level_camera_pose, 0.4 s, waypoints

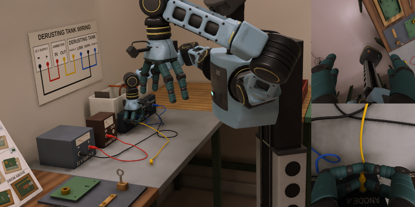R -144 628 1874, 0 100 0, -45 0 -89, 0, tips 19 -4 107, 19 6 107, -19 8 106, -19 -12 108. L 1 255 1011, 0 100 0, -55 0 83, 112, tips 19 66 131, 19 -66 131, -19 -66 131, -19 66 131. Base. Camera 664, -2 27 96, 100 7 0
R464657719500600500455500411000t500500500i500500500m500500500r500500500 L500564503500600500445500583112t500500500i500500500m500500500r500500500 B500500500

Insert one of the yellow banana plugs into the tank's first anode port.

R464658718500600500455500411033t500479503i500520502m500517504r500488502
